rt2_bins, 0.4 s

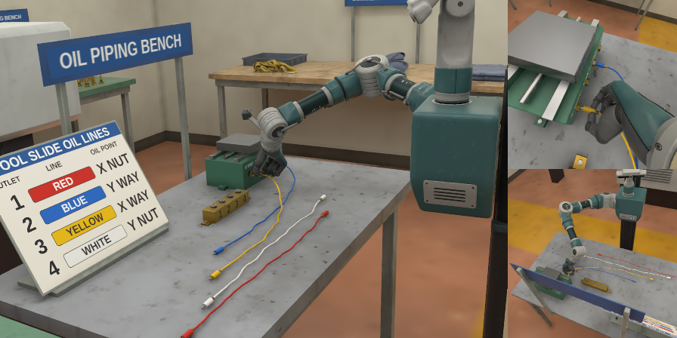R 643 -273 38, 45 17 -88, -13 -96 -26, 0, tips 17 36 106, 19 57 108, 7 45 64, -10 42 57, -22 41 52. Base. Camera -113 1278 619, 42 -85 -31, -90 -43 -5

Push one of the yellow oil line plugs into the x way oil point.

0 135 129 128 128 128 128 255 129 134 124 129 123 122 128 128 128 127 129 128 128 128 127 128 128 128
